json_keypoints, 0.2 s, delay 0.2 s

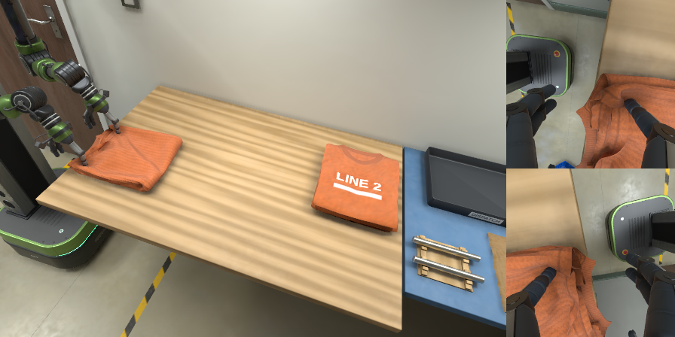R 419 -93 26, -3 0 -100, -99 12 3, 101, tips 0 -60 145, 12 58 147, -12 59 147. L 425 95 24, -2 0 -100, 100 2 -2, 100, tips 0 59 145, 12 -58 147, -12 -58 147. Base. Camera 1239 -688 843, -16 67 -72, 96 29 6
{"right": {"points": [423.2, -93.3, 146.0, 479.6, -100.1, 24.2, 359.3, -85.8, 27.9], "thumb": [0.0, -59.7, 145.5], "index": [11.5, 58.1, 146.7], "middle": [-11.5, 58.9, 146.7]}, "left": {"points": [427.7, 95.0, 144.3, 484.7, 95.7, 22.9, 364.8, 93.5, 25.8], "thumb": [0.0, 59.2, 145.3], "index": [11.5, -58.0, 147.0], "middle": [-11.5, -57.9, 147.1]}, "base": [0.0, 0.0, 0.000]}

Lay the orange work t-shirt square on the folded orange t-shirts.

{"right": {"points": [402.3, -93.0, 144.7, 457.4, -99.7, 22.7, 338.6, -85.5, 26.9], "thumb": [0.0, -58.9, 145.4], "index": [11.5, 58.6, 147.0], "middle": [-11.5, 58.8, 146.8]}, "left": {"points": [408.5, 95.6, 143.8, 463.9, 96.3, 22.0, 345.6, 94.0, 25.7], "thumb": [0.0, 56.9, 145.5], "index": [11.5, -58.4, 147.0], "middle": [-11.5, -58.3, 147.0]}, "base": [-0.1, 0.0, 0.000]}
